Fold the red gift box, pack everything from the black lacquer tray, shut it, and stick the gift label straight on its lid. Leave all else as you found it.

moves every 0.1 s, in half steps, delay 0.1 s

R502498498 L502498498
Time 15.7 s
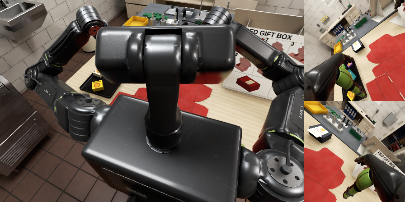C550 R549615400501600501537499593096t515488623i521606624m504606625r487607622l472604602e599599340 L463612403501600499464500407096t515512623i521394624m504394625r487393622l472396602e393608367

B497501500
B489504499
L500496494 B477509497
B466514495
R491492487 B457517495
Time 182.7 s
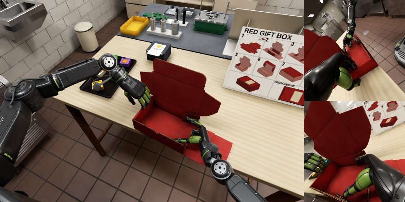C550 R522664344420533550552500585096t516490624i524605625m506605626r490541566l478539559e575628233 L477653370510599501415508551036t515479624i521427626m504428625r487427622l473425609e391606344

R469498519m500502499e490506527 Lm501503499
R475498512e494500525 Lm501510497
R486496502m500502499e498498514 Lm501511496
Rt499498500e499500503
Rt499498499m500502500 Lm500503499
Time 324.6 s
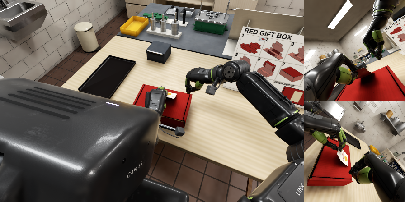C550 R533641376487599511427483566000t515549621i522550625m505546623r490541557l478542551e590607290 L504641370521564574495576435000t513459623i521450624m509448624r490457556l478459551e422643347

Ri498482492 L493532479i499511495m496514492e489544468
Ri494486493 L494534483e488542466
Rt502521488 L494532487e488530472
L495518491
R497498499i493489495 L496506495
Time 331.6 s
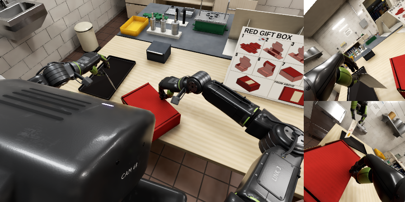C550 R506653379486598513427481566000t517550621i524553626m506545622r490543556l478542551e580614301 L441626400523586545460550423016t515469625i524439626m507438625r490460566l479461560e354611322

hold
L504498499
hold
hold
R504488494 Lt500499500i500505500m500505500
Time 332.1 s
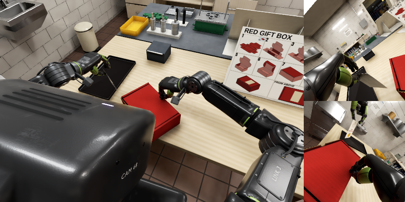C550 R506653379486598513427481566000t517550621i524553626m506545622r490543556l478542551e580614301 L441626400523586545460550423016t515469625i524439626m507438625r490460566l479461560e354611323

R502462489
R482452466i495482492e508468499 Li500506500m500506500
R461466435e516470490 Li500506500m500506500
R447480414e513486489 Li500506500m500506500
R442488406e509498490 Lt500496499i500502499m499501499
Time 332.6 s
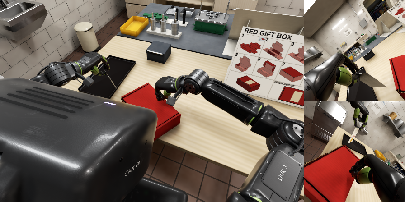C550 R501646370487598512427483566000t517550621i523553626m506545622r490543556l478542551e582608300 L442626400523586544460550423008t515469625i524446626m507446626r490460566l479461560e354611322

R441494402i496481491e501500497 Lt501487496i499504497m499503497r500500498l500500498
R441496402e495504504 Lt502479493i498506496m499506495r500500497
R442496404e491508510 Lt501490497i499502499m500503498l501500497
R444500409e484512516 Lt500493498i499504499m500503499r500500497
R458522432 Lt500492497i498506498m500503499r500500497l501500497
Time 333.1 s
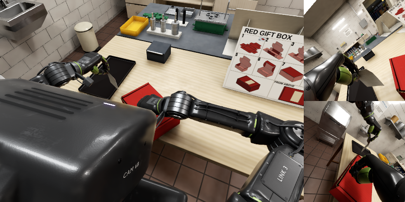C550 R485646344488599512427483566000t517550621i525552626m506545622r490543556l478542551e582609299 L441626400523586544460550423000t516459622i523449624m506450623r490460563l479461557e354611322

R475546458 Lt501489496i498508497m500505498
R491564480 Lt501488495r500500497l500500498
R502568495 Lt501486495i498509496m499506498r500500497l500500498
R520546508 Lt501486494i498510496l500500498
R534520518 Lt502485494m499506497r499499498l500499498
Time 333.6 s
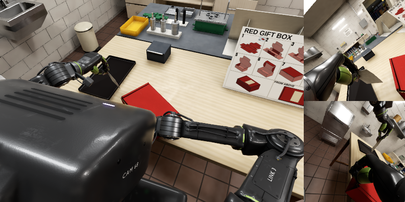C550 R481660337488599511427483566000t517550621i525552626m506545622r490543556l478542551e579619299 L441626400523586544460550423000t516458622i522450624m506451623r491460559l479461554e354611323

R540504524 Lt502484494i498511496m500506497r499499498
R543500526 Li498511495l500499499
R544500525 Lr500499499l500499499
R547498526
R546498524e523476480 Lt501483492i497512495m499507496r500498499l500499499
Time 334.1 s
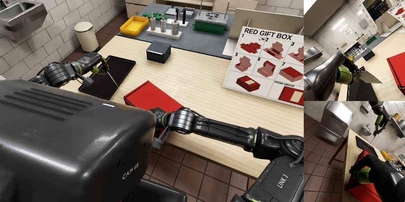C550 R492661344487599511427483566000t517550621i525552626m506545622r490543556l478542551e585617293 L441626400523586545460550423000t516458623i524451625m506452624r490459557l478459552e354611323

R544498525
R543500526 Lt501482492m499507496
R544500523 Li494511495m500507497
R544498525
R543498521
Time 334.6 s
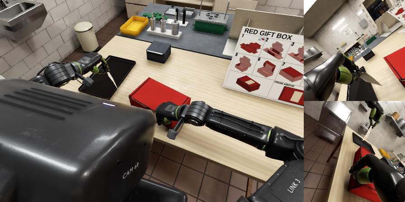C550 R503661351487599511427483566000t517550621i525552626m506545622r490543556l478542551e590612289 L441626400523586545460550423000t516457622i527452624m506453623r490458556l478458551e354611322

R535496516 Lt501481492i493512494
R525490506
R511466494 Lt501480491i493514494m498508496
R497440486 Lt502479491i494515493
R494416487e506454500 Li495516492
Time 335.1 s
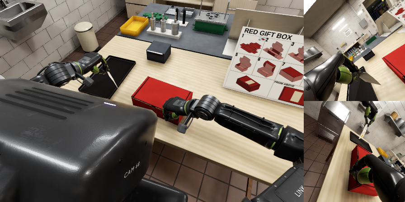C550 R509656353487598511427483566000t517550621i525552626m506545622r490543556l478542551e592609285 L442626400523586544460550423000t516457623i523450625m506453624r490458556l478458551e354611322

R497412492 Lt503479490i497517492
R499440496
hold
hold
hold
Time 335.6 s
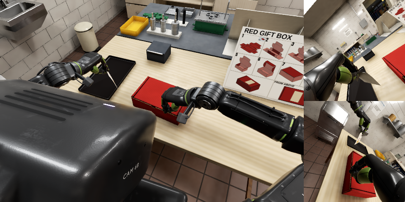C550 R508642352487599511427483566000t517550621i525552626m506545622r490543556l478542551e593600286 L441626400523586545460550423000t516457623i522450625m506454624r490458556l478458551e354611322

hold
hold
L499496496
hold
hold
hold
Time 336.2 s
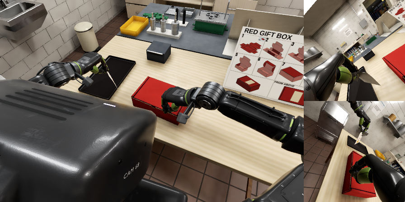C550 R508642352487599511427483566000t517550621i525552626m506545622r490543556l478542551e593601286 L441626400523586545460550423000t516457623i522450625m506454624r490458556l478458551e354611322

R524496528503498501500 L542496486504490492500
R545494558503496503500 L583496471507480485500
R556496572504494505500 L603494467508474480500t502478490i496518491
R554498570504494505500 L600492470507474478500e608586569
R554496570506494504500 L599492468509474478500e623578562
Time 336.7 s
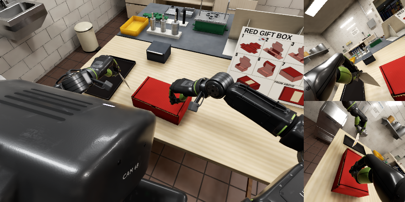C550 R517642365484598513425480564000t517550621i525552626m506545622r490543556l478542551e592602287 L457625395526582552478557421000t516457623i523451625m506454624r490458556l478458551e365624332

R551494569506494504500 L596492467510474480500e635570553
R551494567504496505500 L596492467510474480500e643560542
R547496564503496503500 L599492468510474480500e648550530
R530496538 L597494469510474480500e645536516
L593496470508476480500e635526505
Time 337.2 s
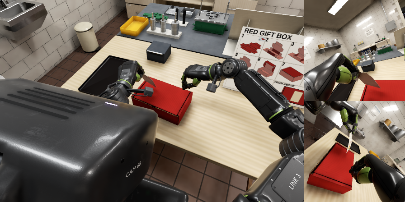C550 R530640384479597515423474559000t517550621i525552626m506545622r490543556l478542551e587607294 L484624388527572564509565424000t516457623i523451625m506454624r490458556l478458551e401641345

R499498498502500499500 L579504473507482485500e609518497
L566514475506488492500e579514490
L549528483e550514487
L537532490e529514486
L520524495e512510492
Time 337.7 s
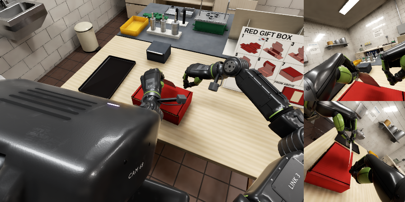C550 R531640384479597516423474559000t517550621i525552626m506545622r490543556l478542551e586607294 L503628382524566571525566429000t516457623i523451625m506454624r490458556l478458551e428646344

L505506496
hold
hold
hold
Li495518491m499506497
L496498501
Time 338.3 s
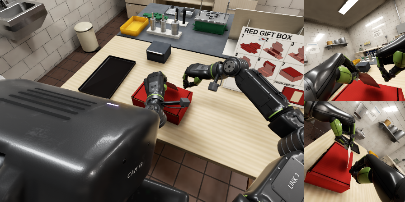C550 R531640384479597516423474559000t517550621i525552626m506545622r490543556l478542551e586607295 L505630382525566571524566429000t516457623i523451625m506454624r490458556l478458551e430648342

L494498502
hold
hold
hold
L499500511499496496500
L503504522497492492500t503482492i495517492m500505498r500499499
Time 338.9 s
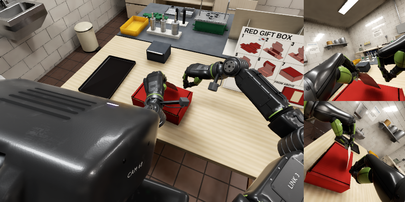C550 R531640384479597516423474559000t517550621i525552626m506545622r490543556l478542551e586607295 L504630382525566571524566429000t515457623i523451625m505453624r490458556l478458551e429648343

L503510520498492494500t502487495i496515493m501502499
L499514509
L494514496
L491512486t502486494
L489512480
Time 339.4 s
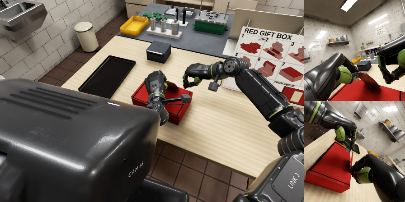C550 R531641384479597516423474559000t517550621i525552626m506545622r490543556l478542551e586607295 L505633386524567571530564430000t515458623i521451625m506453624r490457556l478458551e430649341

L489514480
L487516481
L488516483
L490520484
L491522486
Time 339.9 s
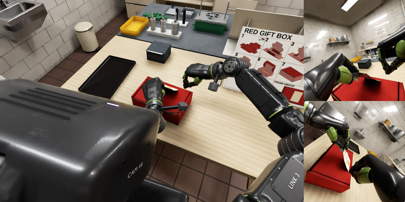C550 R531640384479597516423474559000t517550621i525552626m506545622r490543556l478542551e586607294 L502637381524566571530565430000t515458623i521451625m506453624r490457556l478458551e427652339

L492520488e489518480
L494520489e492522477
L496512493500502500500e495514485
hold
hold
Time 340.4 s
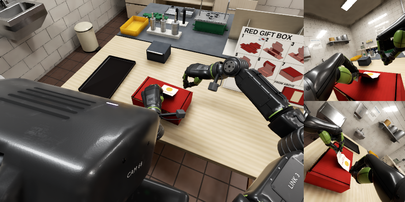C550 R531641384479597516423474559000t517550621i525552626m506545622r490543556l478542551e586607295 L501643379524566571529564429000t515458623i521451625m506453624r490457556l478458551e425657334

hold
R464510519
R431524539
R414532546500498500500
R422530544
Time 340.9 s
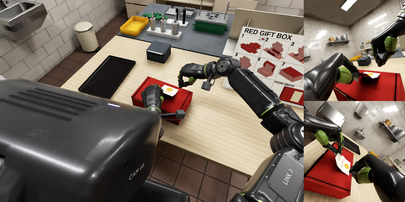C550 R524643388479597516423474559000t517550621i525552626m506545622r490543556l478542551e582609300 L501643379524566571529565429000t515458623i521451625m506453624r490457556l478458551e425657334

R445536530e455514536
R470542512
R490540501
R497532499
R501522497 Lt501484494
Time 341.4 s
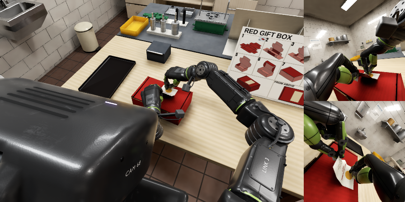C550 R512653396479596516423474558000t517550621i525551626m506545622r490543556l478542551e572613307 L500643379524567571529564429000t515458623i521451625m506453624r490457556l478458551e425657334

R501520497 Lt502482492i497517492m500504498
R497504499 Lt502479490i497518491m499505497
R494490500 Lt502478490m499506497
R481490506 Lt501478490m499507497
R469496508 Lt501481492i494516493m500505498
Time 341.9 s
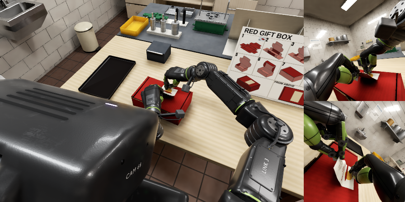C550 R511653396479597516423474558000t517550621i525551626m506545622r490543556l478542551e571613308 L500643379524567571529564429000t516457623i524452625m505453624r490457556l478458551e425657334

R476512504 Lt501486494i495513494m500502499
R491522499
R501522496m499492495 Lt501483493i494511495m500503498
R503520497 Lt502480491m500504498
R508506493e504492501 Lt502477489i493512494m500505497
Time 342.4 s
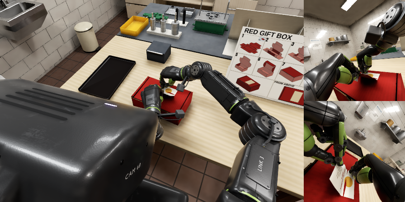C550 R507653397479596517423473558000t516550621i525551625m506545621r490543556l478542551e569614310 L500643379524566571529565429000t516459624i526454624m506454624r490457556l478458551e425657334

R521490487i495484493e516488492 Lt503476489i493513494m499506497
R539486478e531492479 Lt502479491m499505497
R549492471i495483492m500492496 Lt501485494i494512494m500503498
R536512477 Lm501503499
R513526489
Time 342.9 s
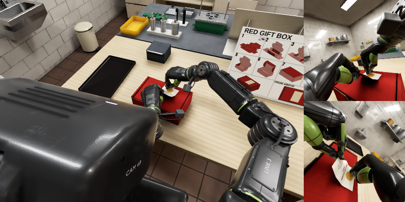C550 R514652394479597516423474558000t516551621i523553626m505544621r490543556l478542551e574612306 L500643379524567571529564429000t515458623i525454624m505453625r490457556l478458551e425657334

R499524496 Lt503484494m500504498
Lt503480492i496514494m499505497
Lt504477490i496515493m499506496
Lt504475489i495516492m499507496
hold
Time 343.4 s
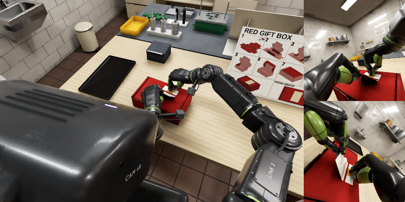C550 R516653393478596517423472558000t516551620i525551626m505541620r490543556l478542551e576614304 L501643379524566571529564429000t515459624i523453624m506454625r490457556l478458551e425657334

Rt503519489
R499520496
R499506496
R499490498
R499474498
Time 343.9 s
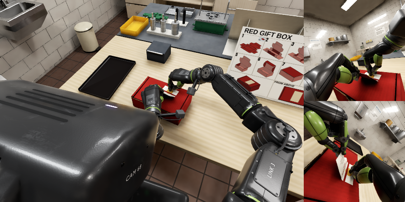C550 R516653393478596516423473558000t516552620i525551626m505540620r490543556l478542551e575614304 L501643379524566571529564429000t515458624i524452625m506453625r490457556l478458551e425657334

R497460497 Lt503484493i495514493m500505497
R499470496 Lt503485494m500504498
hold
hold
hold
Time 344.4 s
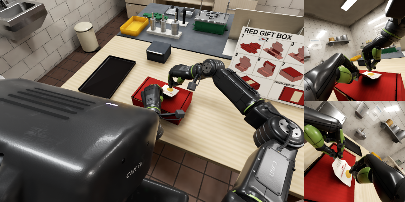C550 R516648392479597516423474558000t516552620i525551625m505540620r490543556l478542551e576611305 L500643379524566571529565429000t515458624i522452625m506453625r490457556l478458551e425657334

hold
hold
R497498497 L503498497500494500500
L505498496500490500500
L506498494500488500500
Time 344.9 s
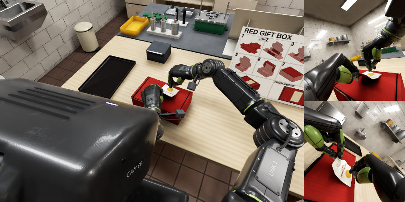C550 R516648393479597516423474558000t516552620i525551625m505540620r490543556l478542551e576611305 L501643379523567571530564430000t515458624i522452625m506453625r490457556l478458551e426657334

L506498494500488500500
hold
hold
Lm500505497
hold
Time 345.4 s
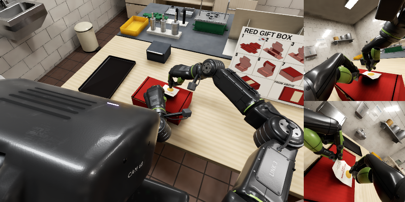C550 R516648393479597516423474558000t516552620i525551625m505540620r490543556l478542551e576611305 L502643378518567572535564432000t515458624i522452625m506453625r490457556l478458551e431657333

L497496499t503488496i497511495m500504498
L498494501t501496499i499504499m499501500
L497494503t500501500i500499500m500499500
L495494504t500503500i501495501m500496500
L493494504t499505500i500494501m500494500
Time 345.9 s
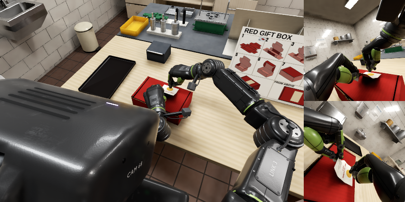C550 R516648393479597516423474558000t516552620i525551625m505540620r490543556l478542551e576611305 L502643378518567572535564432000t516459624i522450625m506453625r490457556l478458551e431657333

L492496503t499511500i501487500m500487500r500502504l500502504
L494500500t499512500i502485500m500484500l500501503
L494508494t500511500i502491500m500490500r500502507l501502506
L492518490t500508499i501497499m500497500
L492524490t500504500m500502500r500500503l500500503
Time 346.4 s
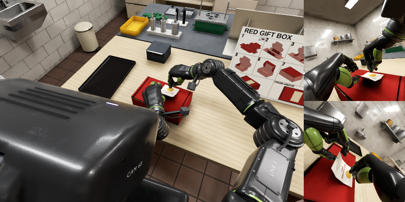C550 R516648393479597516423474558000t516552620i525551625m505540620r490543556l478542551e576611305 L500643379518567572535564432020t515472624i523437626m506436625r490459560l478460554e429657333

L492524490t500502500r500500502l500500502
L496522493t501500500r500500502l500500502e490504497
L496518495t500498500
Lt500497500r500500502
Lt500496500
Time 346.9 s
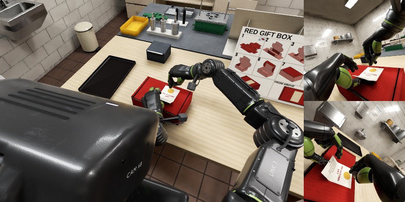C550 R516648393479597516423474558000t516552620i525551625m505540620r490543556l478542551e576611305 L499649377518567573536564432022t515476624i523439625m506438625r490459565l478461559e427659331

L499498498
Lt500496500
hold
Lt499497500
R495498498
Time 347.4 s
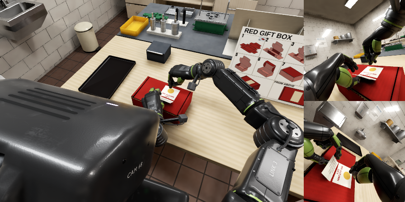C550 R516648392479597516423474558000t516552620i525551625m505540620r490543556l478542551e576611305 L499650377518567572535564432018t516472624i523439625m506438625r490459566l478461559e427659331

R483498489 Lt498497500
R469498479e505492496
R467504471e509488495
R469512472e508496493 Lt498499500
R482520483e502510495
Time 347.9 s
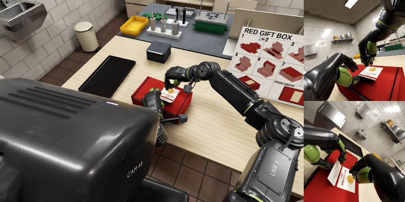C550 R511648389479597516423474558000t516552620i525551625m505540620r490543556l478542551e577609304 L499650377518567572535564432016t515469624i523439625m506438625r490459566l478461559e427659331

R491522492
R497524497 Lt499500500
R499522496 Lt501498500
R499512498
hold
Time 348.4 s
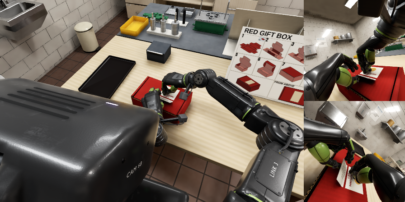C550 R509654387479596516423473558000t516552620i525550625m505540619r490543556l478542551e577612303 L499650377517567572536564432016t514469624i523439625m506438625r490459566l478461559e427659331

hold
R499508498
R499494498
R499478498
R502470506
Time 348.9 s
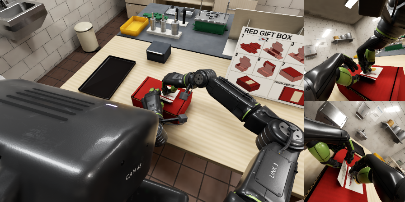C550 R509654387479596516423474558000t516552620i525550625m505540619r490543556l478542551e577612303 L499650377517567572535564432014t515467624i523439625m506438625r490459566l478461559e427659331

R509472514
R515488526
R519500538
R514514529
R506522513
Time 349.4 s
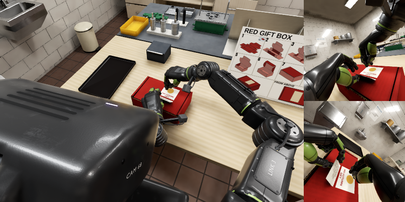C550 R512649393479597516423474558000t516552620i525550625m505540619r490543556l478542551e575611306 L499650377518567572535564432014t515467624i523439625m506438625r490459566l478461559e427659331

R503526501
R499526498
R499520496i495485493
hold
Rm500497498
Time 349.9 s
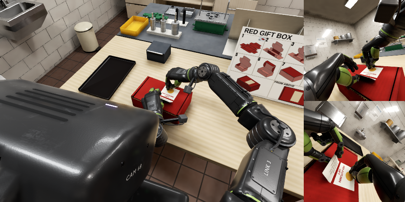C550 R513653394478596517423473558000t515552620i524550625m505540619r490543556l478542551e573614306 L499649377518567573535564432014t515467624i523439625m506438625r490459566l478461559e427659331

Ri497483492
hold
hold
L496498495
Ri496485493 L492498488
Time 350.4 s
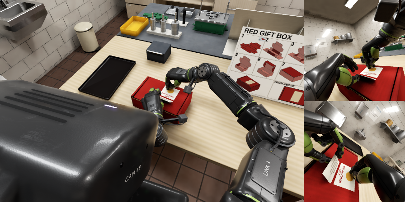C550 R513653395478596516423472558000t514552620i523550625m505539618r490543556l478542551e573615306 L499650377518567572536564432014t515467624i523439625m506438625r490459566l478461559e427659331

L490498484
L488498485
L488498483
Rt503516491i494489494 L490498482
L494500489
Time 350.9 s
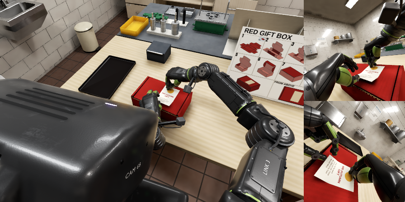C550 R513653395478596517423472558000t516554619i525547624m505540619r490543556l478542551e573615307 L497650374518567572536564432014t515467624i523439625m506438625r490459566l478461559e425660330

hold
R502520493497500497500t503515491i494489495 L499498498
hold
hold
hold
